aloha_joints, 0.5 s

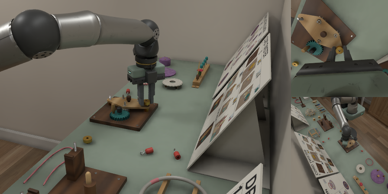R joints 78 65 67 72 122 -78 -61, 481 -458 832, 0 0 -100, 72 -70 0, 24. Torso joints 413. Camera -370 -765 1260, 85 31 -42, 34 -94 0
[1.368, 1.128, 1.161, 1.265, 2.128, -1.354, -1.059, 0.22, 0.413]

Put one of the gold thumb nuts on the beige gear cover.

[1.328, 1.048, 1.015, 1.274, 2.266, -1.273, -0.007, 0.14, 0.413]
